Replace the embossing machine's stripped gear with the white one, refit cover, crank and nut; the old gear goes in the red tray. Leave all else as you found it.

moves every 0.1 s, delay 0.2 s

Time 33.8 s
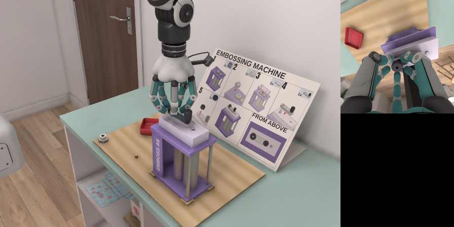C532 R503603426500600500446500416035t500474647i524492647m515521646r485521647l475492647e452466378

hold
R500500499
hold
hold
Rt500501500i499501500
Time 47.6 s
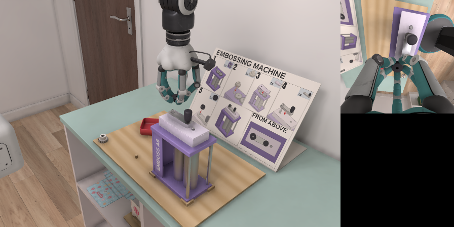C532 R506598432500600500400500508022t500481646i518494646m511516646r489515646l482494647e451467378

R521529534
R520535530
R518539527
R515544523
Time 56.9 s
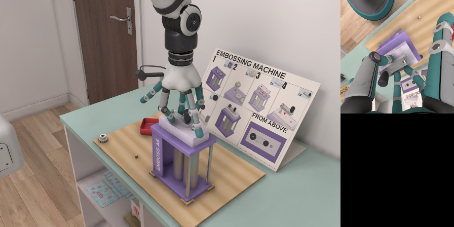C532 R507607422500600500575500566031t500477646i610464632m514519647r486519647l391464633e455469377

Rt500508494i499500500m496493495r504494495l499500499
Rt500514490i497501503m494489491r506489491l502501502
R499498499t500515491i495502505l506502505
R499494499t500516491i495502504m494489493l506502505
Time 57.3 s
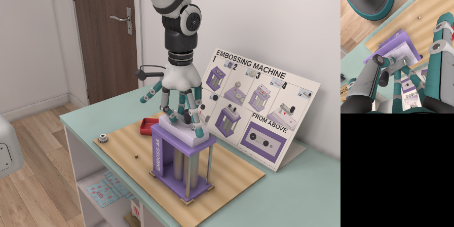C532 R507607422500600500575500566021t500481647i609464632m510515647r490515647l390464632e455469377

R500488498i495502504m495489494l506502505
R500483499i496501503r505489494l506502505
R500483499l505502504
R499487499
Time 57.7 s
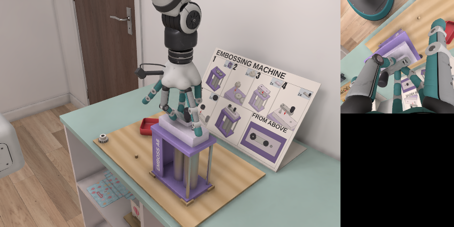C532 R507605422500600500575500566019t500482646i602467639m509514645r491514645l396466637e454467376

R500492499
hold
hold
hold
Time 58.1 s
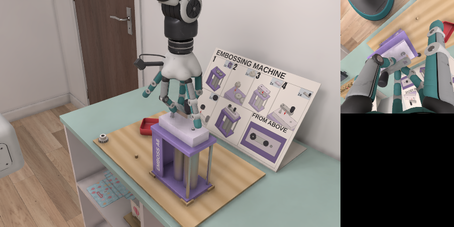C532 R507600422500600500575500566019t500482646i600467640m509514645r491514645l400468640e452465375

R499495500500499500500m496488494r504489494
R498491502500497500500
R495488510500495500500
R492487518500492500500
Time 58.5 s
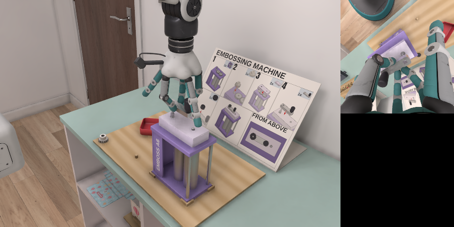C532 R507598422500600500574500567019t500482646i600467640m509514645r491514645l401468641e452465375

R488491526499488500500m497488494r503488494
R486498531499484499500
R485507533499481499500
R485515533500479500500
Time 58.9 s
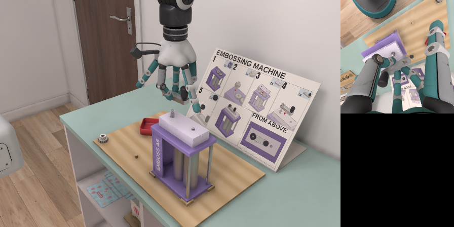C532 R503595431500600499564501577019t500482646i600467640m510514645r491514645l401468641e449464377

R486524530500477500500
R488531527499476500500
R489536522499477500500
R491540519500479499500
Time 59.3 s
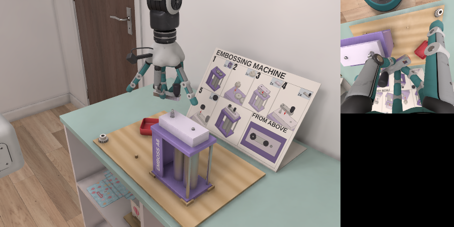C532 R497603445501600498536502593019t500482646i600467640m510514645r491514645l401468641e449470386

R493544515500483499500m498488494r502488494
R494547512500489500500
R495550509500494500500
R496551507
